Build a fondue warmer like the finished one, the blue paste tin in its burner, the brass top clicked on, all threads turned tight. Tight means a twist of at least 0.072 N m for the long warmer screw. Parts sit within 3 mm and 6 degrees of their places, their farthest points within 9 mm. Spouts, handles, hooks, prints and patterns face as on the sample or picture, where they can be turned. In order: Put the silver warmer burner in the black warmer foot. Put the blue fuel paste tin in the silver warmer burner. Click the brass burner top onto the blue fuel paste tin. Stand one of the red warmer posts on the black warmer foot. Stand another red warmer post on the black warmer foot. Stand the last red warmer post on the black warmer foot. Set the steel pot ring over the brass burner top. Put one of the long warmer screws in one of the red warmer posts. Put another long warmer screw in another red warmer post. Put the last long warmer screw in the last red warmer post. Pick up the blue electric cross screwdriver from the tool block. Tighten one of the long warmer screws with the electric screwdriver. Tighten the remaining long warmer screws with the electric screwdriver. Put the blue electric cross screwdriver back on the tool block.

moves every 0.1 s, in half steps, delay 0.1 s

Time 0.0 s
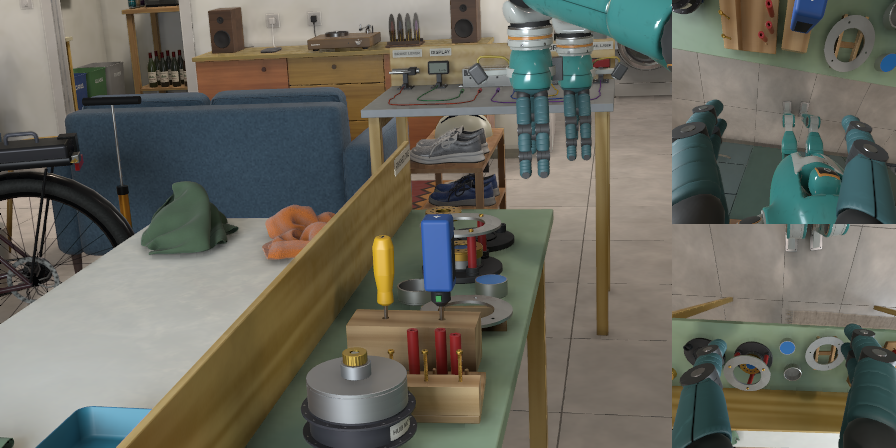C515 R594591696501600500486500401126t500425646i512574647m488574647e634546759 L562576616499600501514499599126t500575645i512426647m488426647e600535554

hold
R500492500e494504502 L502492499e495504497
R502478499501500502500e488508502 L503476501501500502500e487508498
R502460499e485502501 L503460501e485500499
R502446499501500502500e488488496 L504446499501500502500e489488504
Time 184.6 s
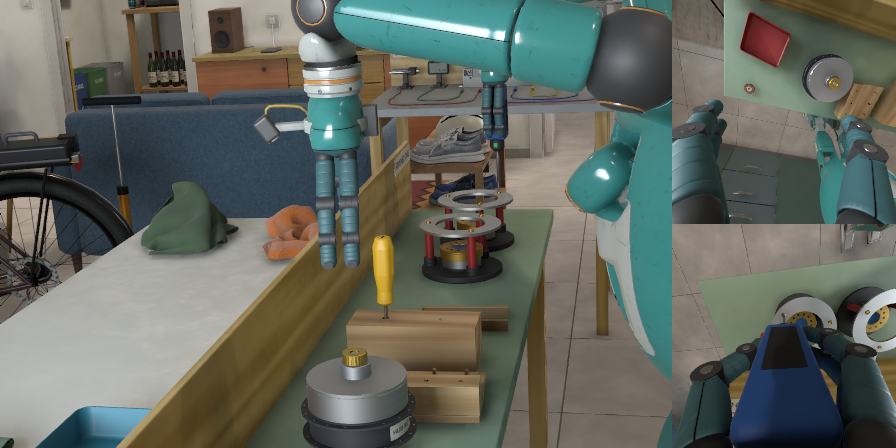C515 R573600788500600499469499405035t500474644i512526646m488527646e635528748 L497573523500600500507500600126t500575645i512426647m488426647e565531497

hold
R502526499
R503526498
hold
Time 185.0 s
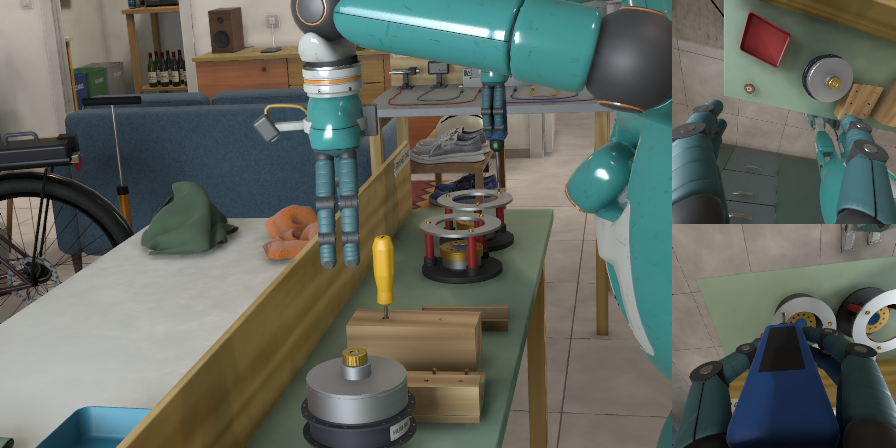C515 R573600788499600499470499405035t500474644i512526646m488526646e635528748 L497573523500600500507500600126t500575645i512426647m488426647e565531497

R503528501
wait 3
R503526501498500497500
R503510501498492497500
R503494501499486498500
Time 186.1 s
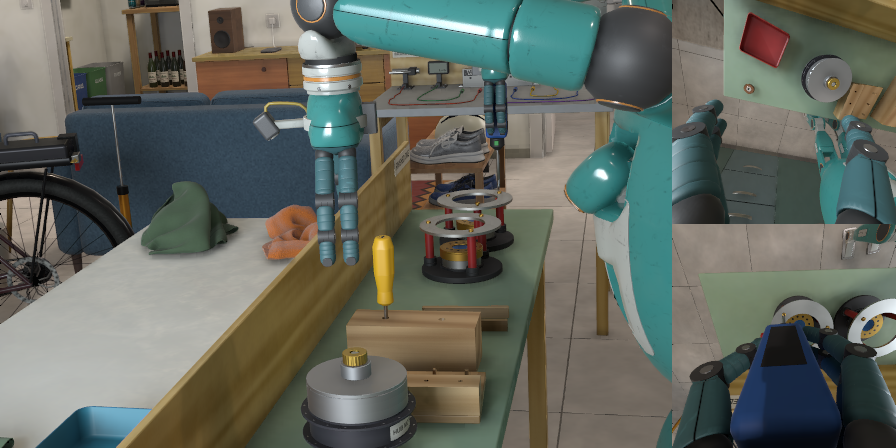C515 R573597788500600498477498403035t500474644i512526646m488526646e635527748 L497573523500600500507500600126t500575645i512426647m488426647e565531497

R500486500
hold
hold
hold
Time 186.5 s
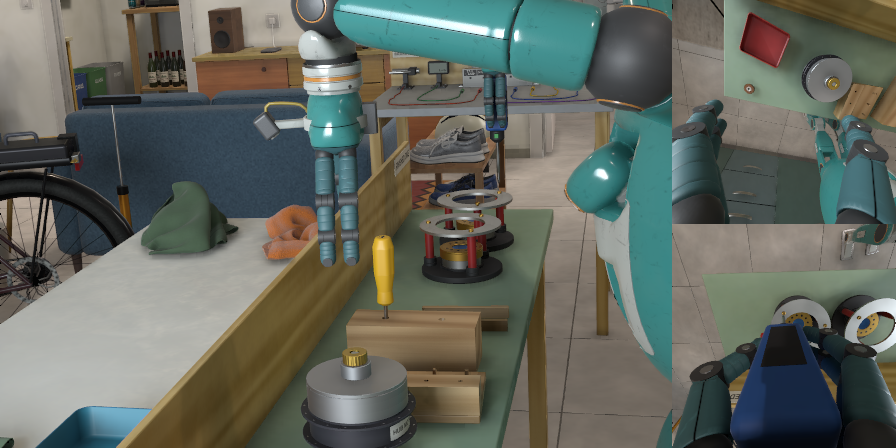C515 R573595788500600498477499403035t500474644i512526646m488526646e635527748 L497573523500600500507500600126t500575645i512426647m488426647e565531497

hold
R491496486500502500500
R481492470500504500500
R468492449500506500500
R458494434500508500500
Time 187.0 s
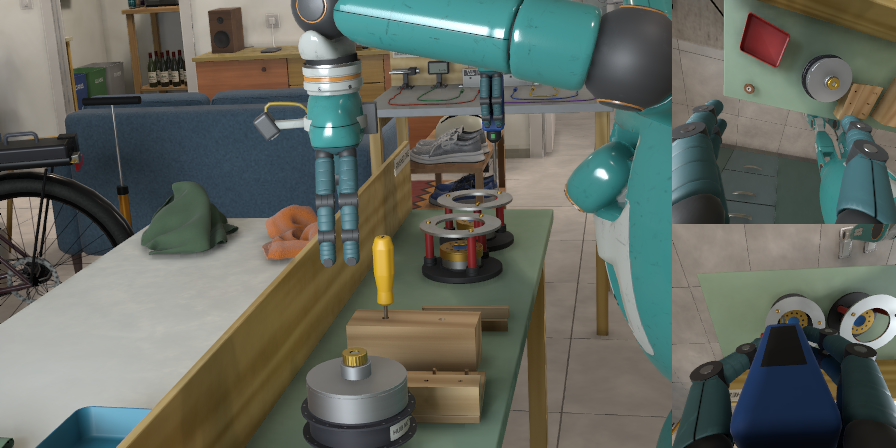C515 R569594782500600498475499403035t500474644i512526646m488526646e635527748 L497573523500600500507500600126t500575645i512426647m488426647e565531497

R455500429498508501500e492510505
R457504432498506501500
R468508449500504500500
R480510468500504500500
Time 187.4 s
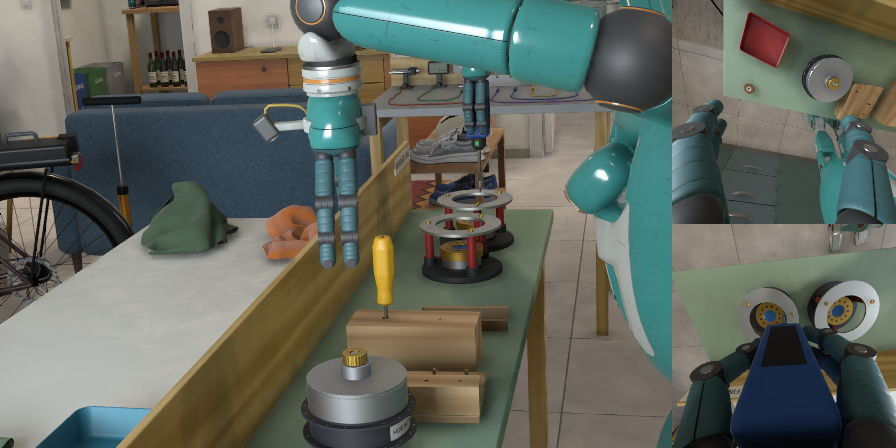C515 R560595768500600498470498405035t500474644i512526646m488526646e633528749 L497573523500600500507500600126t500575645i512426647m488426647e565531497

R490508485
hold
hold
hold
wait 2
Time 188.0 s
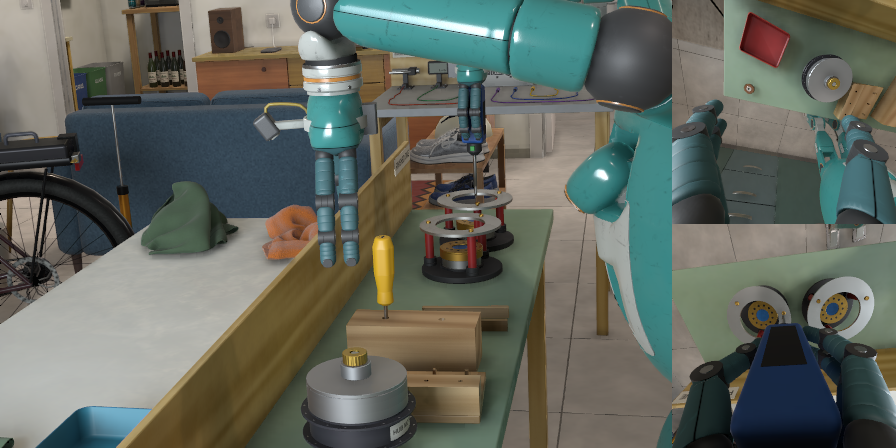C515 R559596766500600498469498405035t500474644i512526646m488526646e632529749 L497573523500600500507500600126t500575645i512426647m488426647e565531497

hold
R502506499
R504512495
R502514496
R502510499
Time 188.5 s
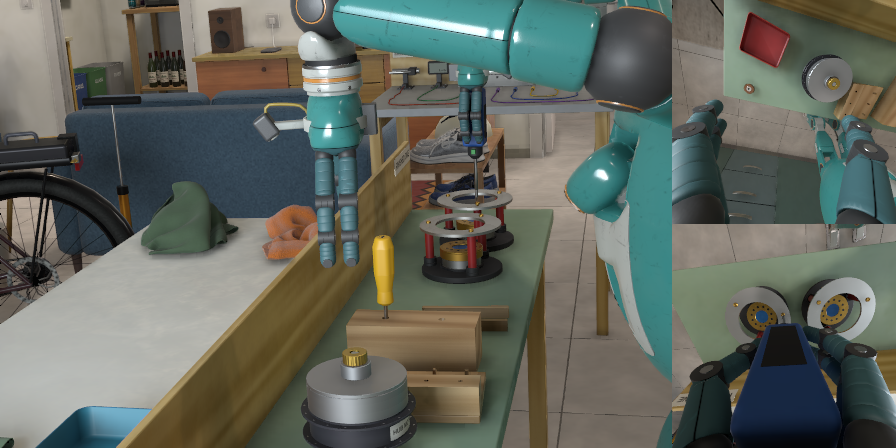C515 R560598766500600498469498405035t500474644i512526646m488526646e632529749 L497573523500600500507500600126t500575645i512426647m488426647e565531497

R500512500
R500516500
R500522500
R500528500
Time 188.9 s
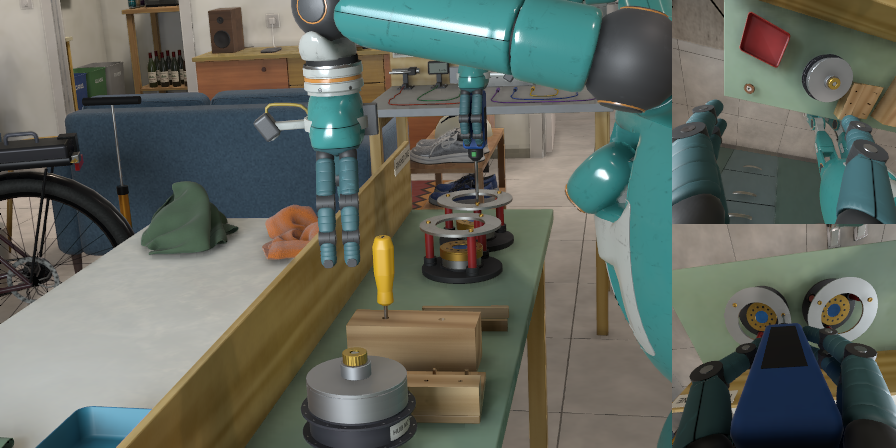C515 R560599766499600498469498405035t500474644i512526646m488526646e632529749 L497573523500600500507500600126t500575645i512426647m488426647e565531497

R500528500
R500528500
hold
hold
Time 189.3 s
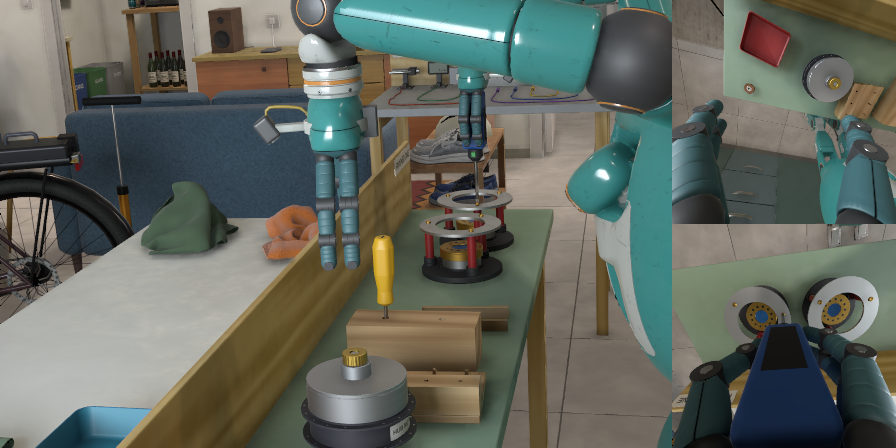C515 R559599766499600499469499405035t500474644i512526646m488526646e632529749 L497574523500600500507500600126t500575645i512426647m488426647e564531497

R502530499
hold
hold
R501528502
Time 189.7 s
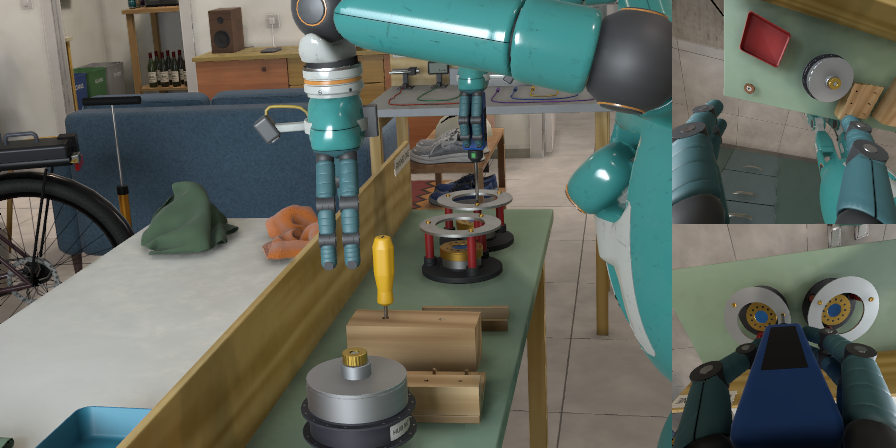C515 R559599765499600499469499405035t500474644i512526646m488526646e632529749 L497574523500600500507500600126t500575645i512426647m488426647e565531497

hold
hold
hold
R501528502
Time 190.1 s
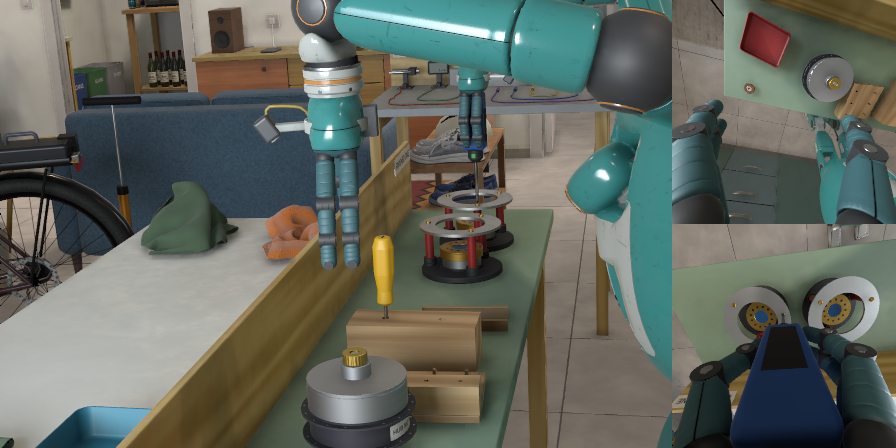C515 R559600766499600499469499405035t500474644i512526646m488526646e632529749 L497573523500600500507500600126t500575645i512426647m488426647e565531497

hold
R502528499
hold
R500528500
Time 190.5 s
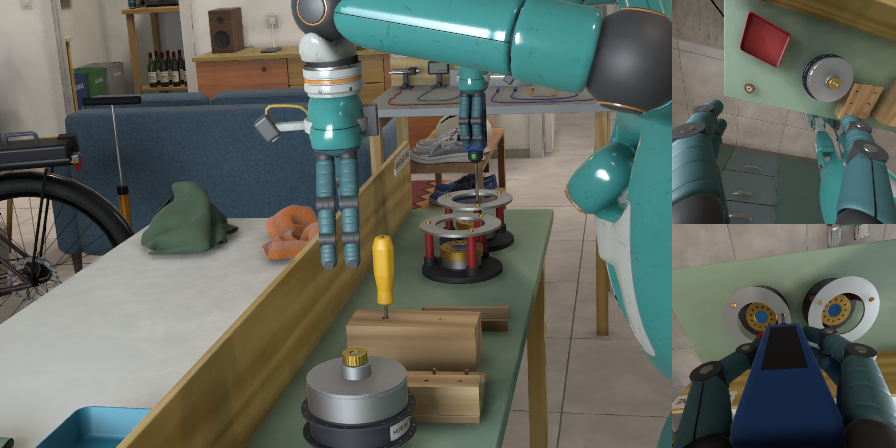C515 R559600766499600499469499405035t500474644i512526646m488526646e632529749 L497573523500600500507500600126t500575645i512426647m488426647e565531497

R501528502
hold
R501528502
R502530499
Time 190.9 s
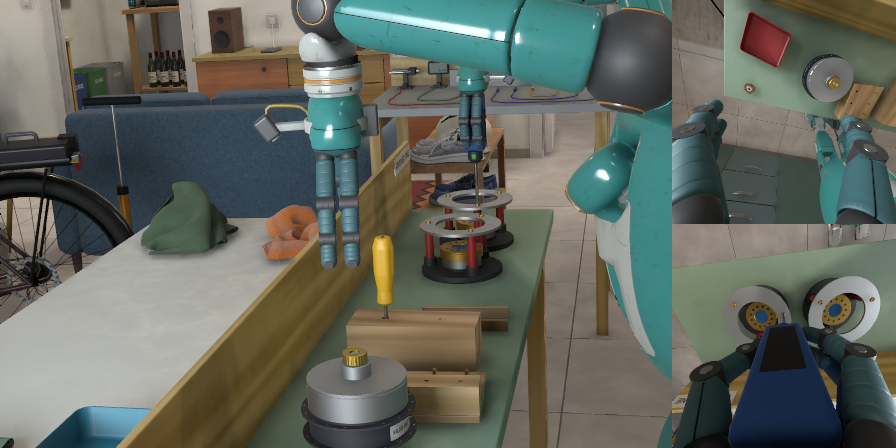C515 R559600766499600499470499405035t500474644i512525646m488527646e632529749 L497573523500600500507500600126t500575645i512426647m488426647e565531497

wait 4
R503532501
hold
hold
R503530501
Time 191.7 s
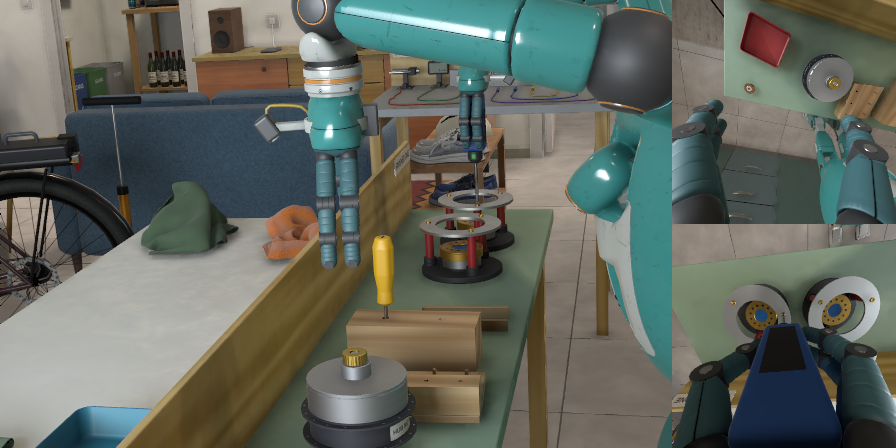C515 R559600766499600499470499405035t500474644i512525646m488526646e632529749 L497573523500600500507500600126t500575645i512426647m488426647e565531497

R503516501499492498500
R503500501499486498500
R502492499497490499500
R500488500
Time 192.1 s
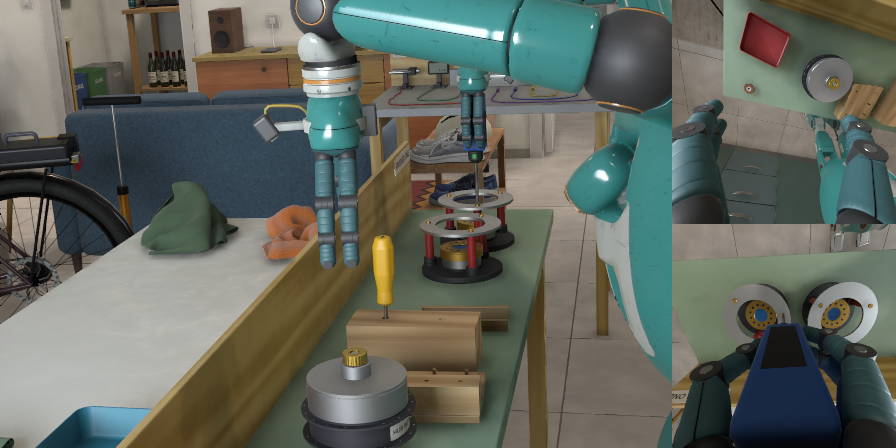C515 R560599766500600498477498403035t500474644i512526646m488526646e632529749 L497573523500600500507500600126t500575645i512426647m488426647e565531496

R500480500
R502478499
R500484500
hold
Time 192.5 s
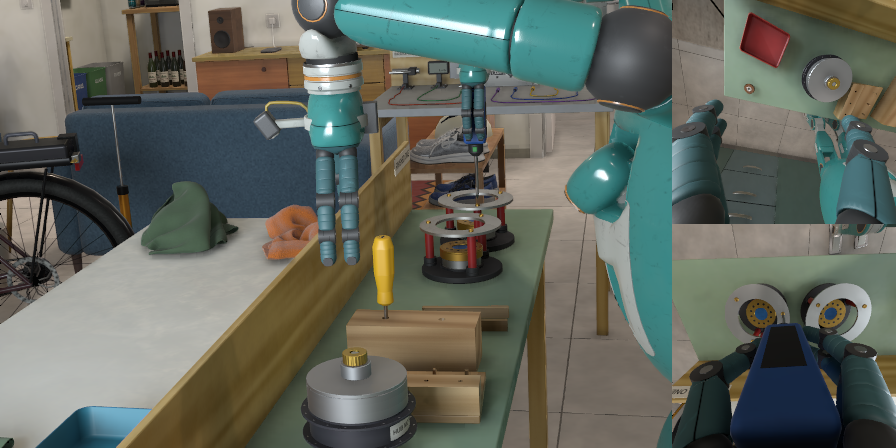C515 R560595766499600498477498403035t500474644i512526646m488526646e633528749 L497573523500600500507500600126t500575645i512426647m488426647e565531496

hold
hold
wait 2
R500502500
hold
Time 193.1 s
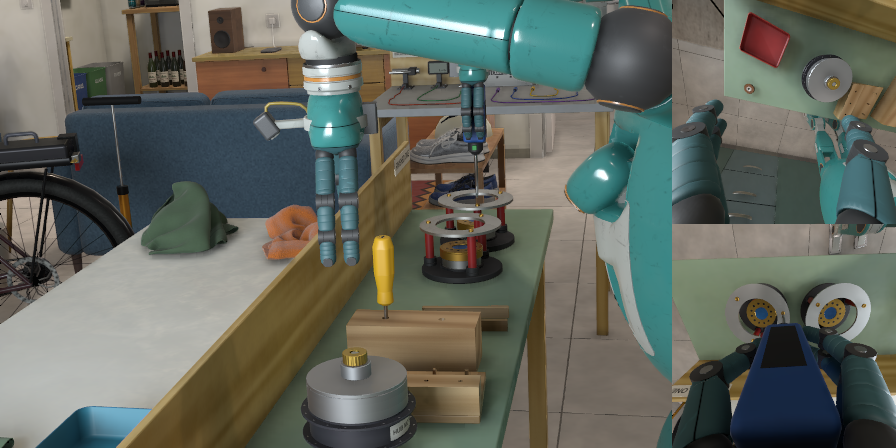C515 R560596766499600498477498403035t500474644i512526646m488526646e633528749 L497573523500600500507500600126t500575645i512426647m488426647e565531496

hold
hold
R495494477
R490488454
R484486430
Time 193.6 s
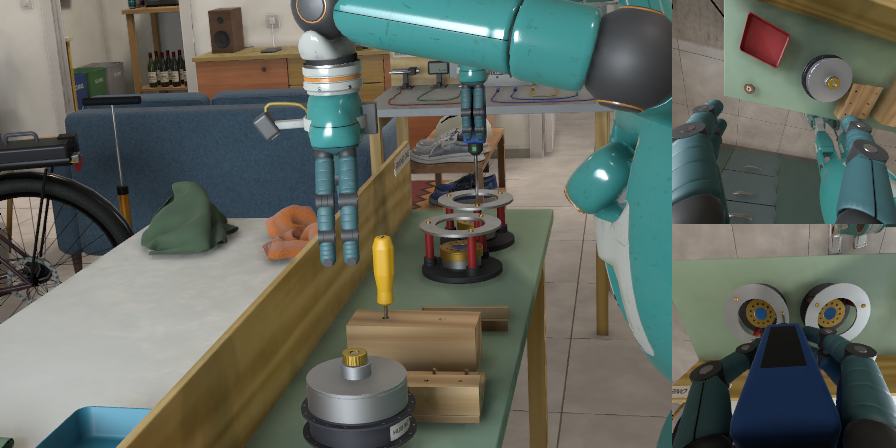C515 R559595762499600498477498403035t500474644i512526646m488526646e633528749 L497573523500600500507500600126t500575645i512426647m488426647e565531497

R479488407
R477492396
R476496395
R475498393
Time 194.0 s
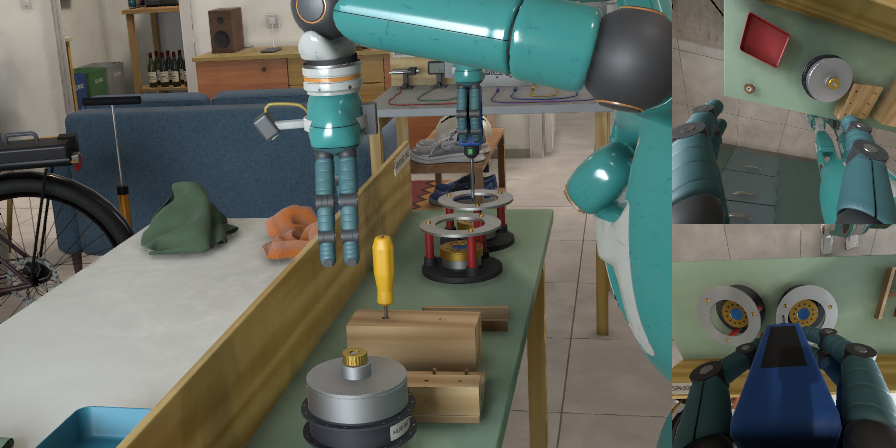C515 R555593742500600498477498403035t500474644i512526646m488526646e629529750 L497573523500600500507500600126t500575645i512426647m488426647e565531497

R475498390500502500500
R475500390
R475502390
R474502391e414528502
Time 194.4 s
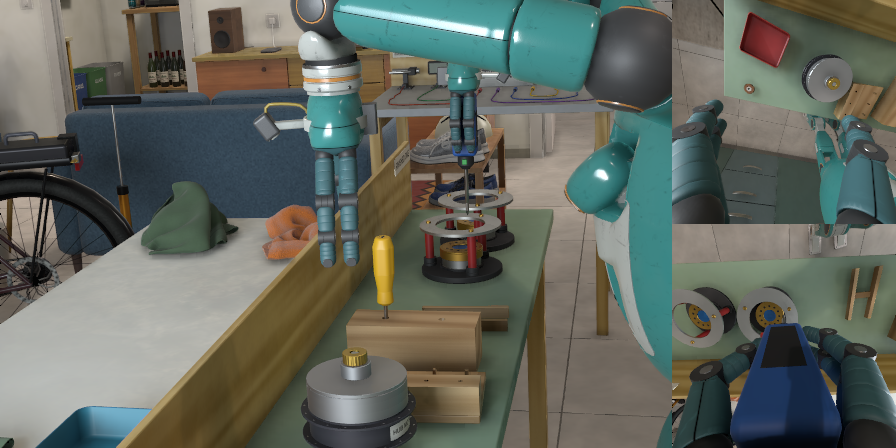C515 R550593718500600499476499403035t500474644i512526646m488526646e615535752 L497573523500600500507500600126t500575645i512426647m488426647e565531497

R474504391e407528495
R475504393
R477506392
R477504392
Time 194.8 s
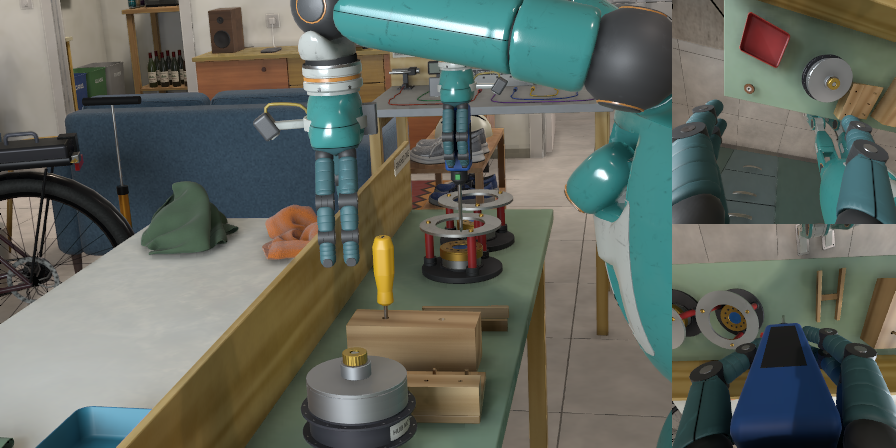C515 R544594694500600499476499403035t500474644i512526646m488526646e593542749 L497573523500600500507500600126t500575645i512426647m488426647e565531497

R477506392498502501500
R475506390e397516442
R475506393e401512433
R477508392e408510426
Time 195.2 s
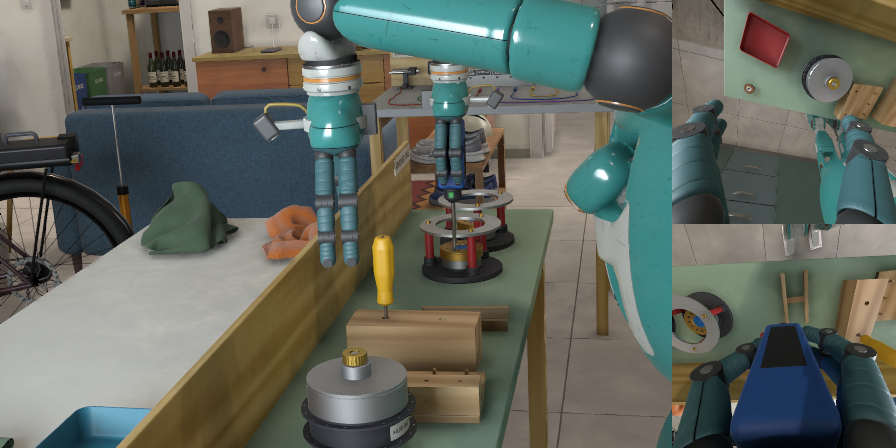C515 R539595671500600499476499403035t500474644i512526646m488526646e570546737 L497573523500600500507500600126t500575645i512426647m488426647e565531497

R477512392e413514418
R475506393e426508412
R478512393e433508410
R478512398e443508410
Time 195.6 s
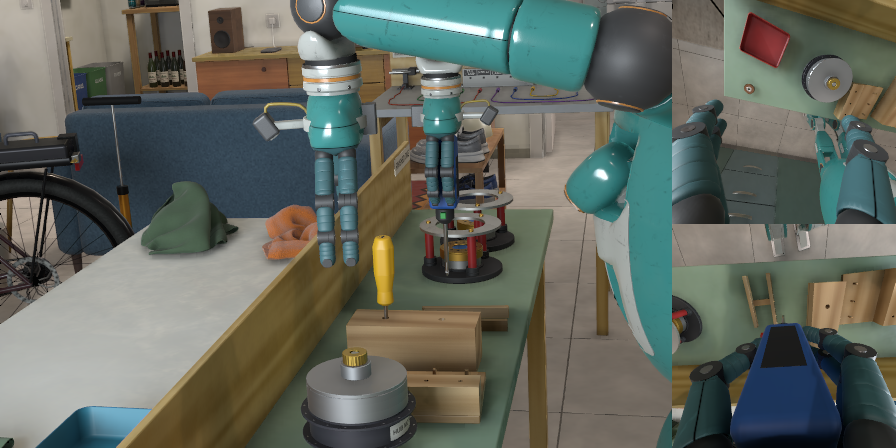C515 R534598647501600499475499403035t500474644i512526646m488526646e552548717 L497573523500600500507500600126t500575645i512426647m488426647e565531497

R479516407e454510416
R485516431498502501500e470508438
R490518459e484508463
R497510483
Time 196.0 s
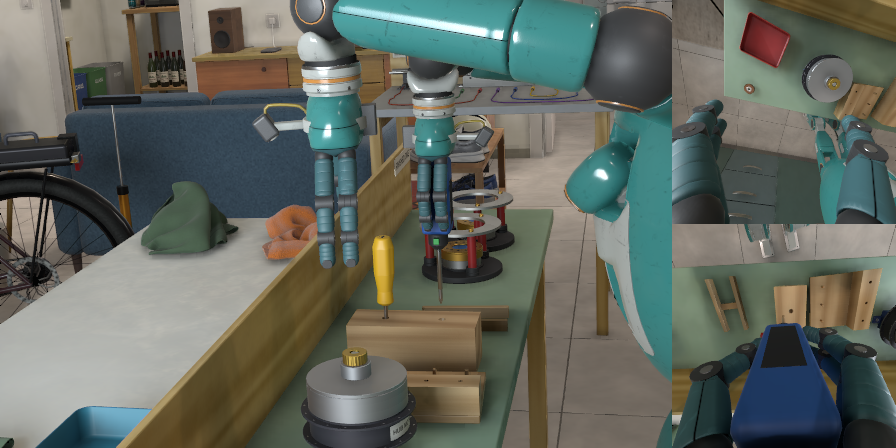C515 R531602629501600499475499403035t500474644i512526646m488526646e545550703 L497573523500600500507500600126t500575645i512426647m488426647e565531497

hold
R500498500
hold
hold
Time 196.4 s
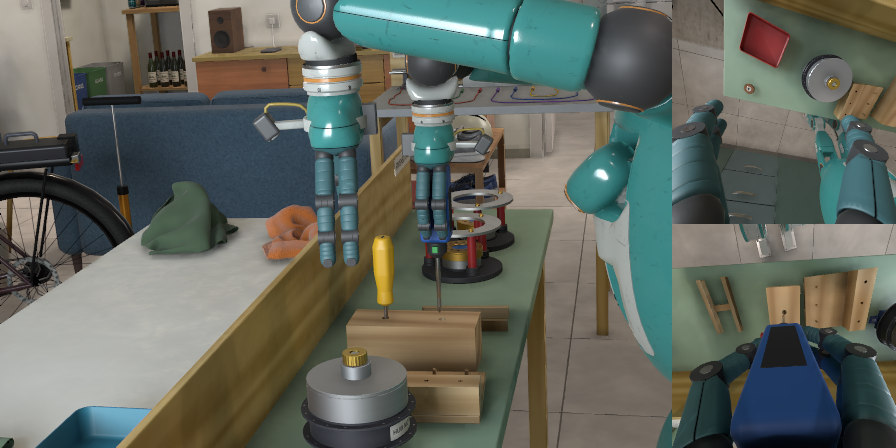C515 R530603628500600498475498403035t500474644i512526646m488526646e544551702 L497573523500600500507500600126t500575645i512426647m488426647e565531497

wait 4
R500496500
hold
hold
hold
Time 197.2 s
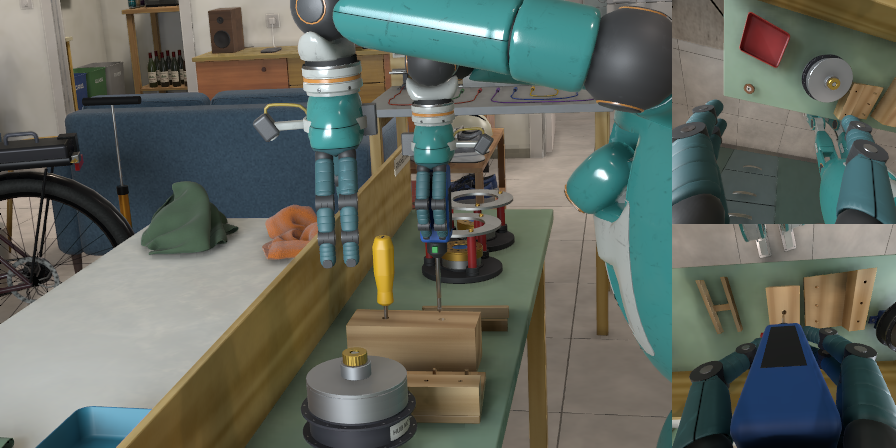C515 R530603628500600498475498403035t500474644i512526646m488526646e544550702 L497573523500600500507500600126t500575645i512426647m488426647e565531497

R503504498
R507512496
R507516496
R503518498
R502524499
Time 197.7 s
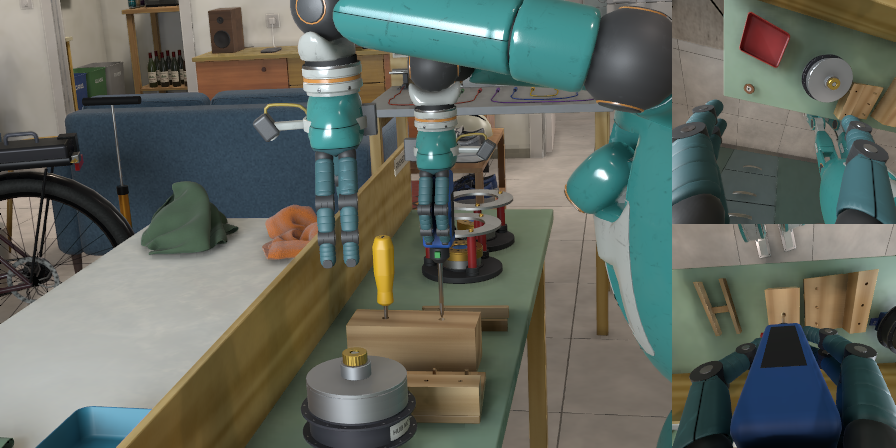C515 R531606627500600498475498403035t500474644i512526646m488526646e544552702 L497573523500600500507500600126t500575645i512426647m488426647e565531497

R500530500
R500536500
R500542500
R500542500
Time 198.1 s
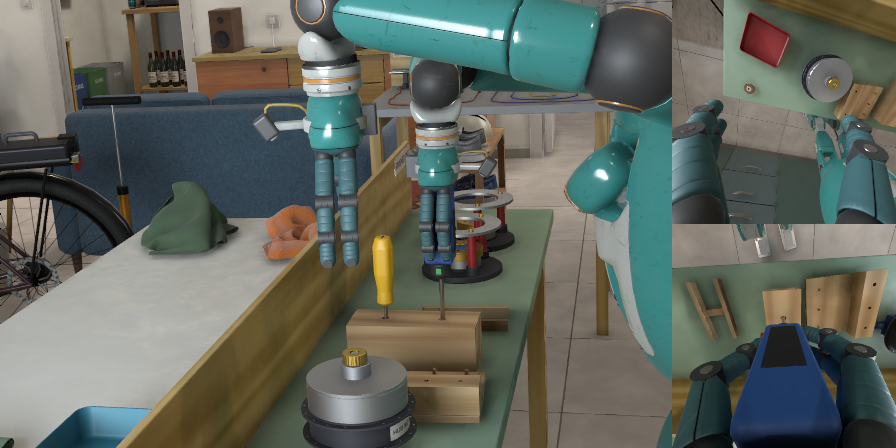C515 R531613627500600498475498403035t500474644i512526646m488526646e544557702 L497573523500600500507500600126t500575645i512426647m488426647e565531497

R500536500
R500526500
R500518500
hold
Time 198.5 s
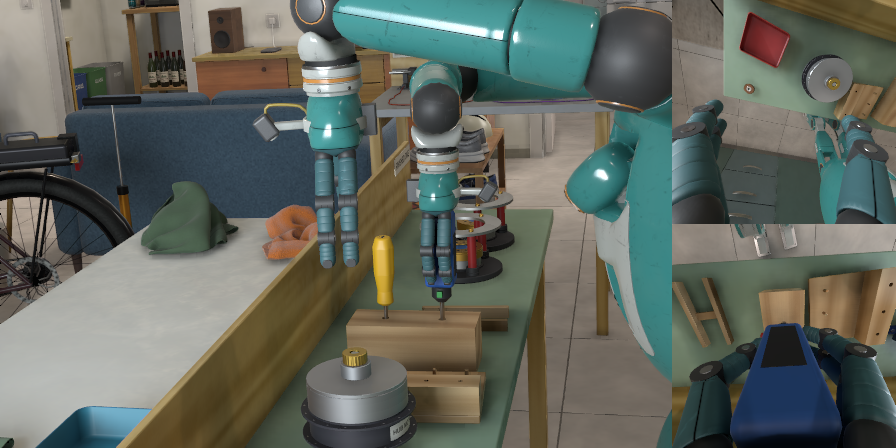C515 R531621627500600498475498403035t500474644i512526646m488526646e544561702 L497573523500600500507500600126t500575645i512426647m488426647e565531497

R500502500
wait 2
Rt500517495i500486496m500487497
Rt500499500i500499500m500499500
R500498500t500499500i500501500m500501500
Rt500498500i500503500m500503500
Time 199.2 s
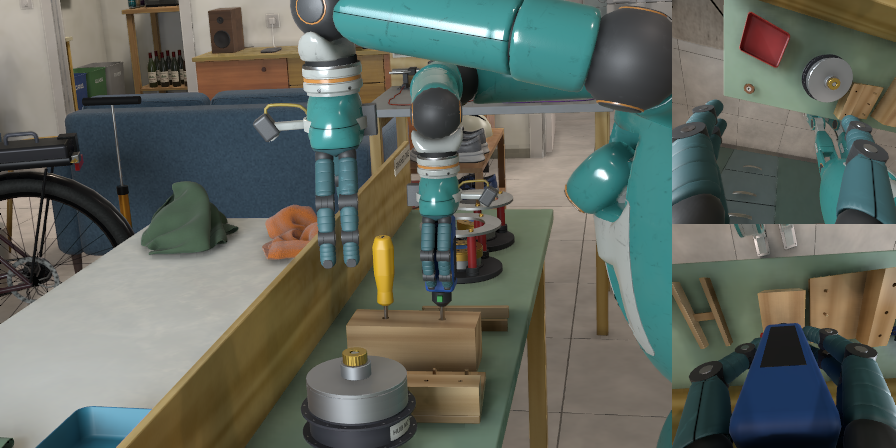C515 R531621627500600498475498403039t500471645i512527647m488527646e544561702 L497573523500600500507500600126t500575645i512426647m488426647e565531497

Rt500498500i500504500m500504500
Rt500492500i500509500m500508500
Rt500488501i500511500m500511500
Rt500490501m500509500
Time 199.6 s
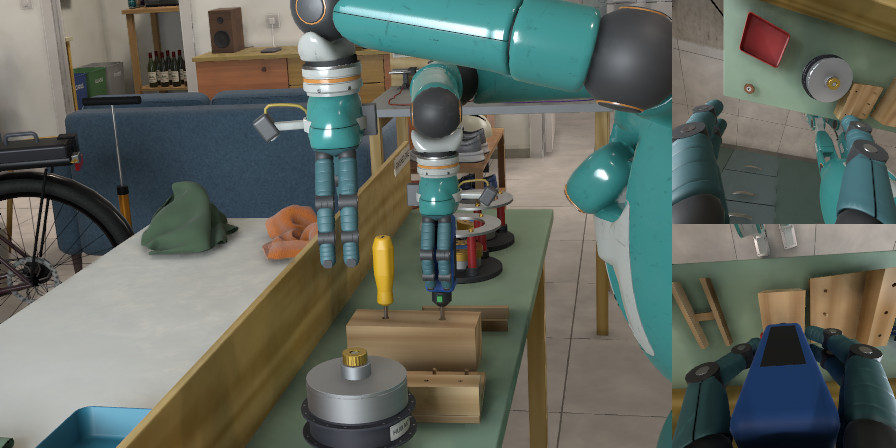C515 R531621627500600498475498403053t500465645i512535647m488535647e544561702 L497573523500600500507500600126t500575645i512426647m488426647e565531497

hold
hold
R500482500
R500460500
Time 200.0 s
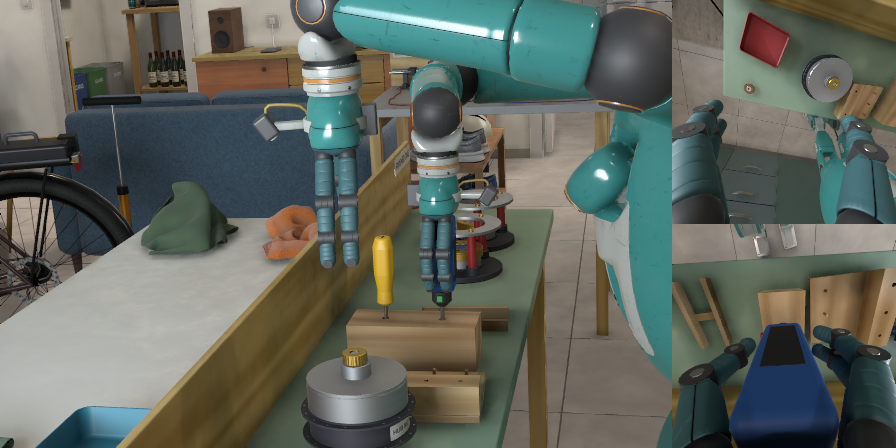C515 R531620627500600498475498403063t500459646i512540647m488540646e544560702 L497573523500600500507500600126t500575645i512426647m488426647e565531497

R500436500
R502420499t500496500i500504500m500504500
R500408500t500492500i500508500m500508500
R504408500e504442495
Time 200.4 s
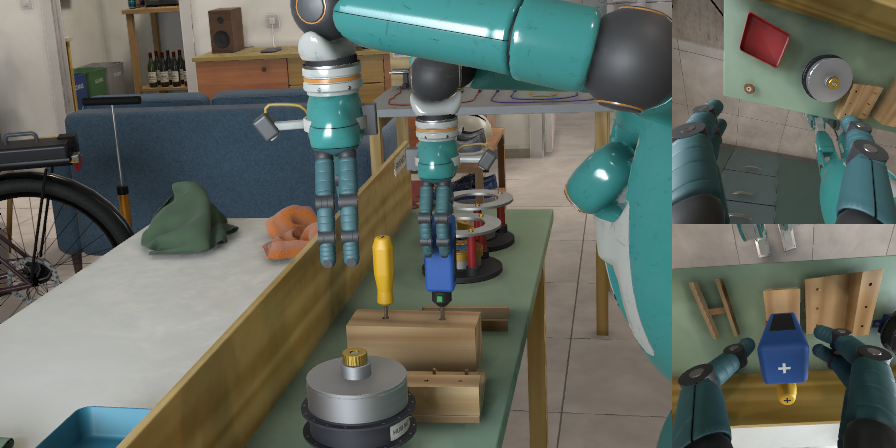C515 R531603627500600498475498403070t500456646i512543647m488543647e544552702 L497573523500600500507500600126t500575645i512426647m488426647e565531497

R522424493
R542450488
R546470487
R537482491
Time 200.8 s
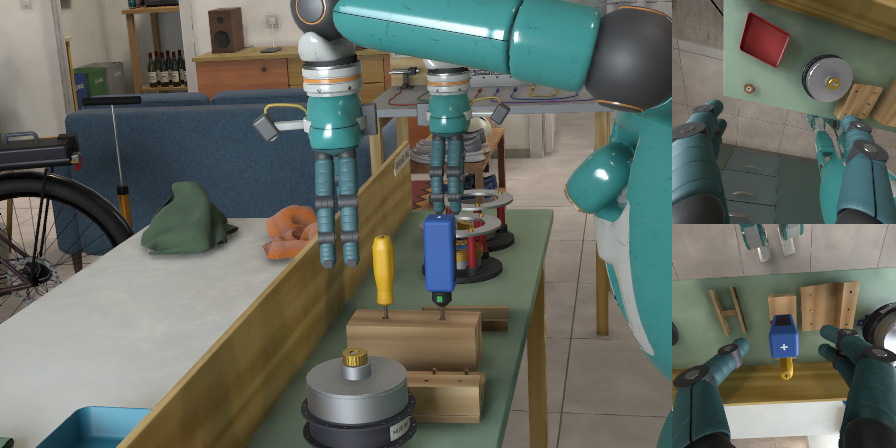C515 R538590625500600498475498403079t500451646i512547647m488547646e545543700 L497573523500600500507500600126t500575645i512426647m488426647e565531497

R520494494500500500500
hold
hold
hold
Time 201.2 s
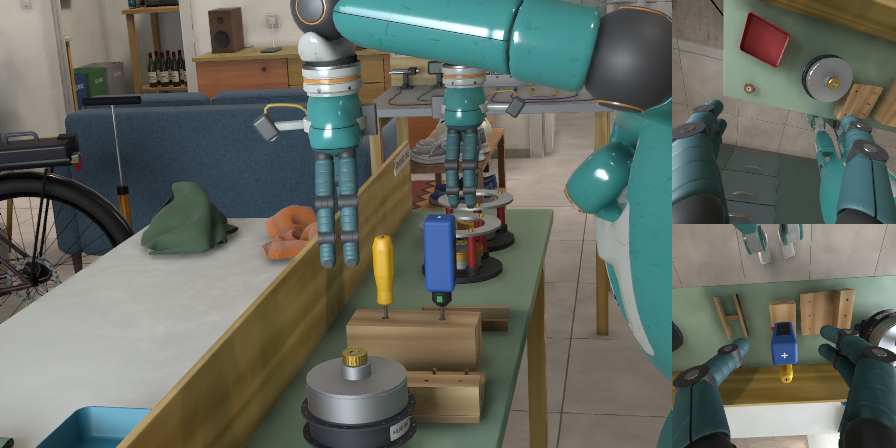C515 R541590624500600498475498403079t500451646i512547647m488547646e545542700 L497573523500600500507500600126t500575645i512426647m488426647e565531497

hold
hold
hold
hold
